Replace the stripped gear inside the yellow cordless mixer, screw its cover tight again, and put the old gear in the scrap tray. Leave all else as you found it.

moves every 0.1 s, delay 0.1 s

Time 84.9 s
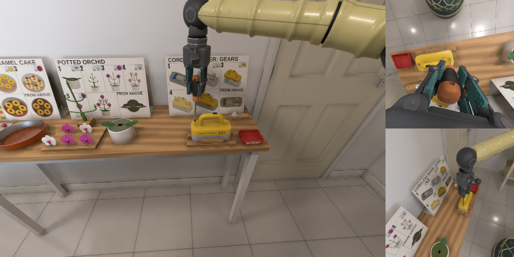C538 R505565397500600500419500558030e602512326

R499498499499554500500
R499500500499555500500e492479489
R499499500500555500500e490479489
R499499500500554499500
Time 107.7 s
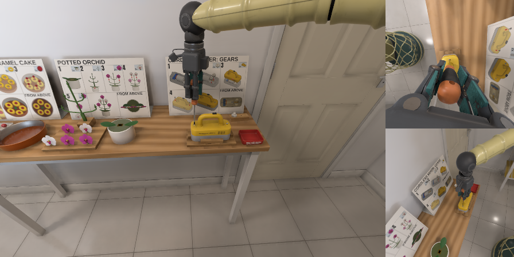C538 R504568397501600501516498599030e596499320

R501500499498446500500
R501500499499445500500e512525514
R501500499499445500500
R501500500499445500500e508524512
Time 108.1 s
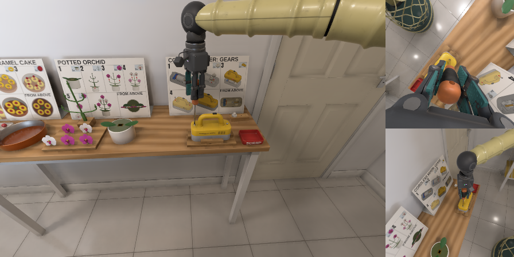C538 R504568397501600501431500573030e601510325

R501500501499446500500
R501501500500447500500e506521510
R500500500500447500500
R500500500500447500500e504520509
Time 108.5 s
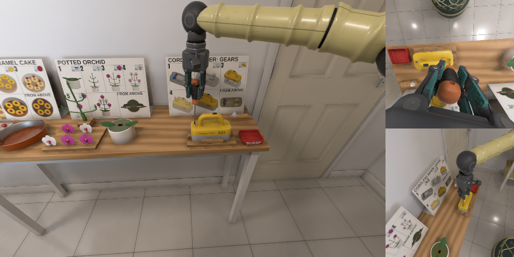C537 R505568397501600500401501511030e603518329

R499500500500456501500
R500500500500475501500
hold
hold
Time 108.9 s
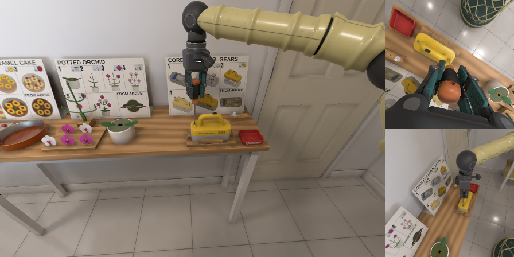C537 R505568397500600500405500470030e604522331

R498496499
R499492499
R499490499
R500491500500501500500
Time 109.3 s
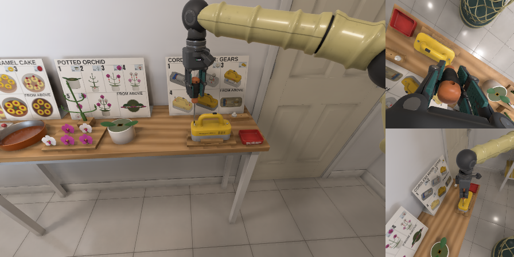C537 R505565397500600500404500470030e604521330

R500494499500505500500
R501496497500512500500e501497498
R503497492500528500500e504492494
R504499487499543500500e506484488
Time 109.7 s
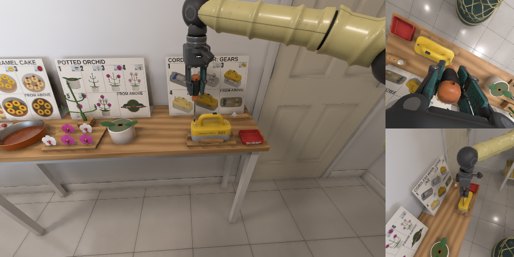C538 R505564395500600500400500492030e605519329

R505499485499550500500e506479485
R506499487500551500500e505479484
R509499491499552500500e505479484
R511499493499553500500e504479484
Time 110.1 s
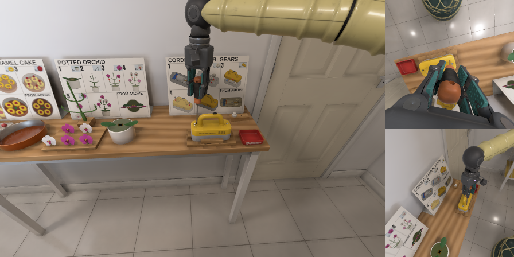C538 R508564390500600500422500563030e607510322

R513499496499553500500e503479483
R514499498499554500500e502479482
R516499500500554500500e501479483
R516499501500553499500e500479483
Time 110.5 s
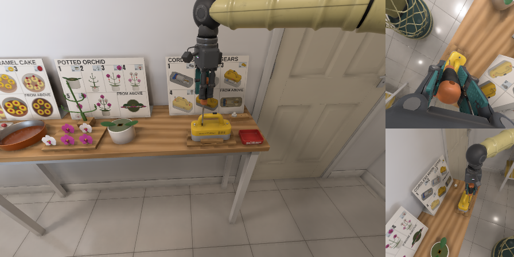C538 R514564389500600500491500600030e608501314

R516499501499554499500e498479482
R516499501499554500500e497479482
R516499501500553500500e496479481
R516499501500553500500e494478481
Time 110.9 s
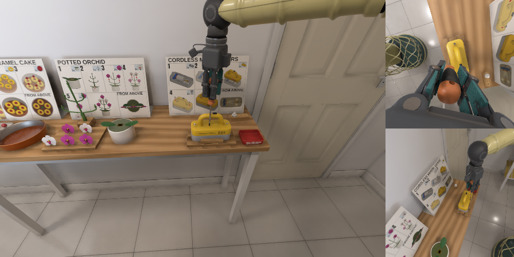C538 R522564389500600500573500569030e607491306

R516499501500554500500e492478482
R516499501499554499500e490478482
R516499501499553499500e487478482
R515499501500553500500e485478481
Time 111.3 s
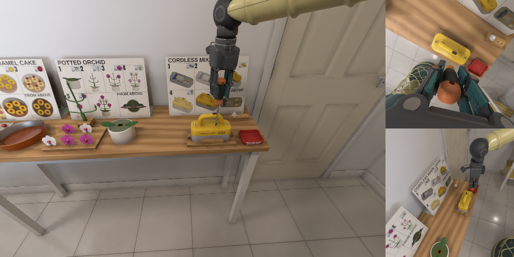C538 R529564390500600499600500495030e603483299

R515499501500554500500e484478481
R516499500500554500500e481479481
R516499501500554499500e478479482
R515499502499553499500e475481484
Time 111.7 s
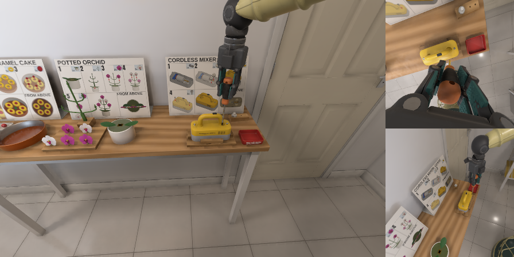C537 R536563390500600500566500425030e595473291

R513500504500553500500e471482487
R511501506500554500500e467483489
R509501509500554500500e462486493
R506502512500553499500e459489498
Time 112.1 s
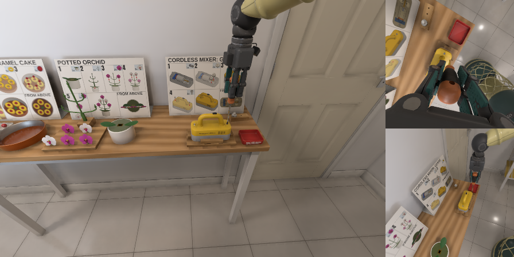C537 R541564392500600500501500400030e581466287

R504502514500551499500e458493501
R502503513500549500500e459495503
R501502511500538500500e467498503
R501501507500524499500e478499502
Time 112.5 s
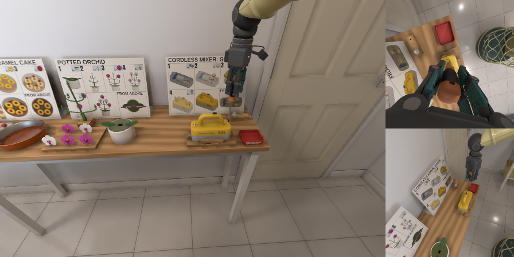C538 R542565398500600499437499423030e565464288

R501500503500513500500
hold
R500499500
hold
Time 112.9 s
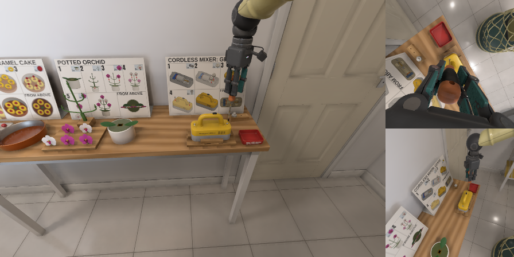C537 R543565399500600500428500430030e562464289

R499500500
R499503500
R498506500
R498509501
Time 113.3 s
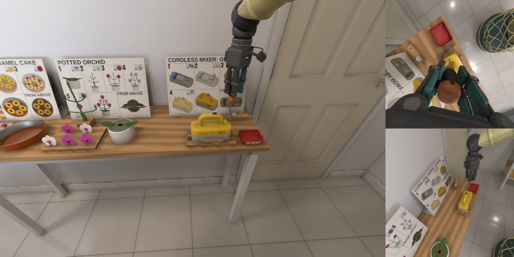C537 R542566399500600500428499430030e562465289

R498509500500498499500
R499506500501480499500
R500503500501457500500e537508508
R501503502500443501500
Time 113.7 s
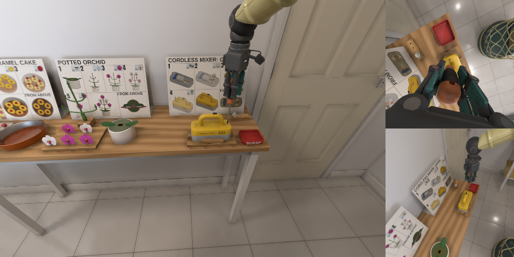C537 R542568399502600501463501407030e568466291

R502503503499439501500e553518514
R500503502500439501500
R499502502500440501500e544522513
R498502501500439500500e542523513
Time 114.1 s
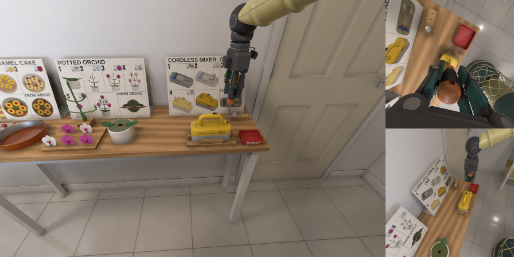C537 R542568400501600499550499413030e587474296

R499502501500439501500
R499501500500440501500e537525512
R498501499501440501500
R499501499500440502500e533526512
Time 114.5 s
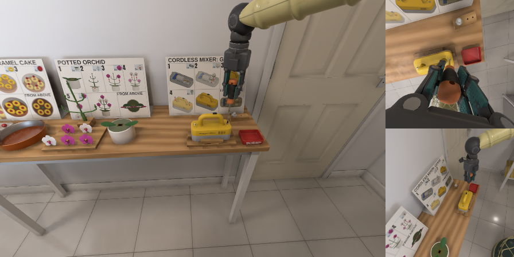C538 R541568400502600500596498474030e601483300

R499501499500442502500
R499501499500443501500e527527512
R499501499500442501500
R500501499499443501500e522527511
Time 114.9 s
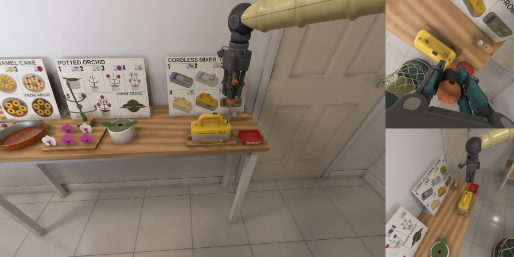C537 R541569399502600500583498556030e612493305

R501501499499444501500
R501501499500445501500e518524509
R501501499500445501500
R501501500500446500500e514522509
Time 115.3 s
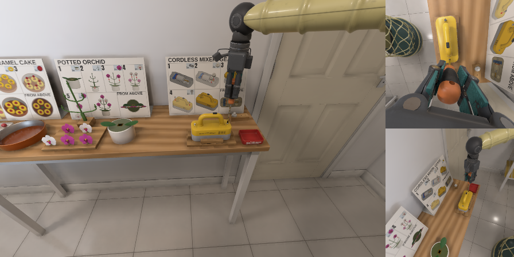C537 R541568399501600500514500599030e619503308

R500501500500446500500
R500501500500446500500e511521509
R500501500500445500500
R500500500500446501500e509520507
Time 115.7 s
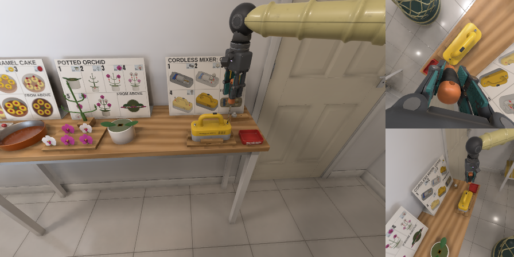C537 R541569399501600500437501578030e623512312

R500494499500464501500
R499487498500487501500
R498487498500516500500e497491496
R498494499500540500500e494486495
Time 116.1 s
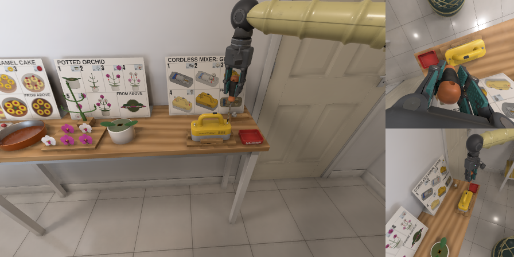C537 R541565399500600500422500563030e624512312

R498500501500552500500e492482493
R499500501500554500500
R499499500500554500500e489480492
R498498500500555500500
